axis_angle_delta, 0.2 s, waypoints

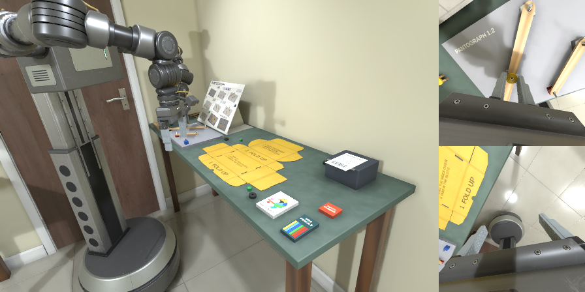R 552 -212 1000, 0 0 -100, 0 -100 0, 110. L 313 422 858, 0 0 -100, 7 -100 0, 23. Base. Camera 890 -866 1261, -26 89 -38, 97 24 -10

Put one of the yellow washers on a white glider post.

right position: 0.0 0.0 0.0
left position: 0.0 0.0 -0.5; gripper: 0.0
base: 0.0 0.0 0.0
